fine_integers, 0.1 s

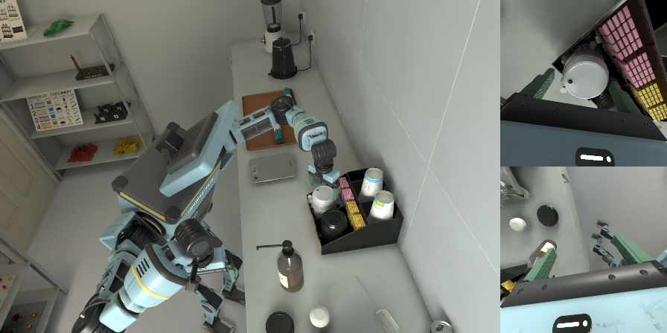R 381 -277 307, -1 0 -100, -86 -51 1, 109. L 524 281 139, 0 1 -100, 94 -34 0, 102. Base. Camera 793 -577 1165, -41 59 -69, 89 44 -15
38068,-27714,30708,27230,-15511,-129,10893,52406,28080,13867,-25603,-18065,-121,10232,0,0,0

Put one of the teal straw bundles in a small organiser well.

38049,-27695,30716,27229,-15510,-124,10893,50650,30931,16166,-26146,-16465,-32,10233,-7,19,1
